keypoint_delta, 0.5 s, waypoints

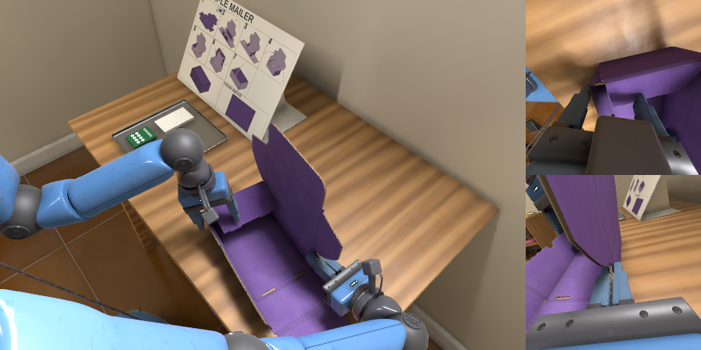R 106 721 376, -59 21 78, 80 1 60, 6. L -100 702 460, 19 98 1, 97 -19 16, 69. Base. Camera 774, 0 77 64, 100 0 0

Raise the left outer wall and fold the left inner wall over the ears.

R501500500505502503495502496 L521504502469513503477493497 B500500500
